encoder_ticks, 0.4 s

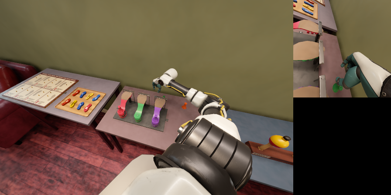R joints 0 62 90 56 -54 10, 448 -562 184, -1 0 -100, 99 -13 -1, 22, tips 15 21 124, 15 73 126, 6 43 74, -10 40 66, -22 39 59. Torso joints 434. Base. Head -44 46. Camera 49 -63 758, 50 -48 -73, -69 -72 0
2050,2748,3075,2680,1435,2161,22,15,21,124,15,73,126,6,43,74,-10,40,66,-22,39,59,434,0,0,2048,1548,2575

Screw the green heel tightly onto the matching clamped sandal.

2126,2671,2809,2702,1522,1989,22,15,21,124,15,72,126,6,44,74,-10,40,66,-21,38,59,434,0,0,2048,1549,2575
